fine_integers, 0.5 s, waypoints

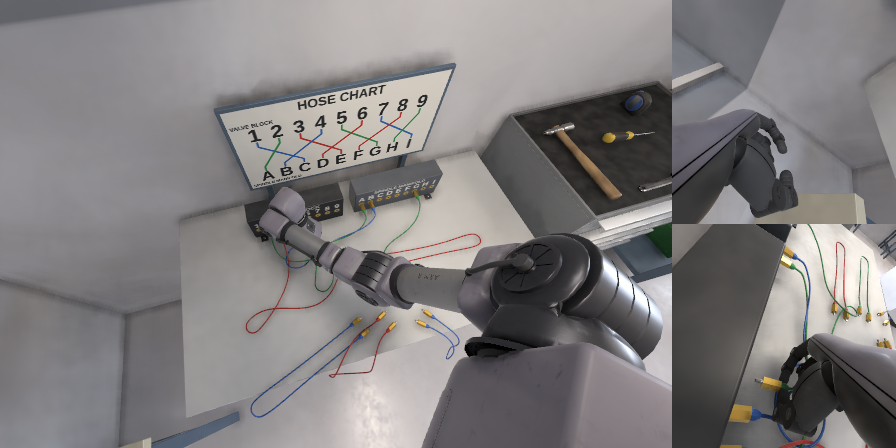R 502 -340 41, 36 21 -91, -81 -42 -41, 0, tips 16 35 108, 22 55 110, 5 45 63, -12 43 56, -28 40 51. L 406 311 296, 48 15 -86, -87 21 -45, 12, tips 16 -28 108, 23 -66 109, 5 -43 74, -11 -40 66, -27 -38 59. Base. Head -58 62. Camera 194 -55 896, 25 -40 -88, -85 -52 0
50247,-33997,4084,-23550,14231,-2809,17,1607,3484,10826,2159,5524,10985,500,4477,6287,-1182,4327,5557,-2778,4032,5093,40591,31074,29559,-16977,20212,-2700,1175,1578,-2770,10788,2260,-6576,10934,500,-4315,7394,-1128,-3981,6585,-2707,-3773,5923,0,0,0,-10181,10831

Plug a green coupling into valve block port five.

51826,-35273,4200,-23673,14058,-2875,34,1820,4127,10578,2156,4875,10622,500,4484,6374,-1171,4331,5550,-2735,3946,5178,40602,31080,29598,-17019,20178,-2706,1157,1581,-2751,10790,2322,-6575,10933,500,-4344,7269,-1139,-3972,6584,-2737,-3788,5903,-33,-34,0,-10170,10832
